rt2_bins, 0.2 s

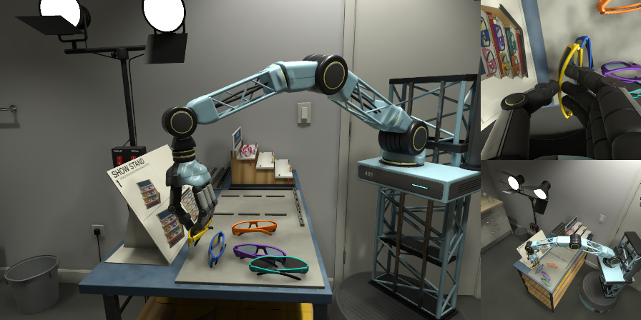R 932 -29 109, -6 6 -100, -72 69 8, 1, tips 0 -14 176, 30 13 178, 0 10 178, -30 12 178. Base. Camera 1189 709 452, -47 -85 -22, -87 49 -3

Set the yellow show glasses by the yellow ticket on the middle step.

0 99 105 138 128 127 91 255 128 128 128 128 128 128 128 128 128 128 128 128 128 128 128
